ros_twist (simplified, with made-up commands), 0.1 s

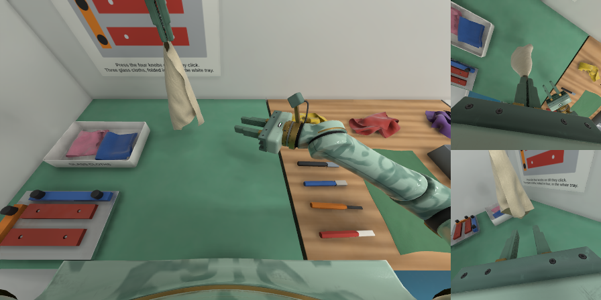R 475 -49 978, 50 83 -26, 86 -52 1, 30. L 525 116 1182, 8 -4 -100, 22 -97 6, 2. Base. Head 0 55. Camera 168 0 1291, 57 0 -82, 0 -100 0

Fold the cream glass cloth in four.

right_twist: {linear: {x: -0.015, y: 0.040, z: -0.003}, angular: {x: 0.15, y: -0.08, z: -0.23}}
right_gripper: {position: 0.030}
left_twist: {linear: {x: 0.002, y: 0.015, z: 0.009}, angular: {x: -0.07, y: 0.03, z: 0.41}}
left_gripper: {position: 0.004}
cmd_vel: {linear: {x: 0.000, y: 0.000}, angular: {z: 0.00}}
head: {pan: 0.00, tilt: 0.00}
